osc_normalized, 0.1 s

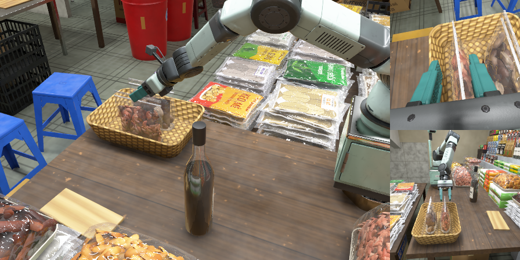R 61 -748 190, 1 -78 -63, -100 -1 0, 42. Camera 874 -191 757, -74 -33 -59, -40 91 0

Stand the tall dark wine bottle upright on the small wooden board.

[0.047, 0.106, 0.083, 0.000, 0.001, 0.037, 0.00]
